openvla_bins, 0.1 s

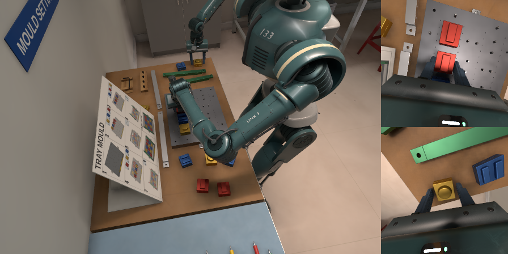R 41 -361 1377, 6 65 76, -100 7 2, 56. L -43 -83 1118, -1 29 96, 99 -16 6, 42. Base. Camera 832, -6 -65 -76

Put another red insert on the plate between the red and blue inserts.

128 128 128 128 128 128 36 128 128 128 128 128 128 131 128 128 128
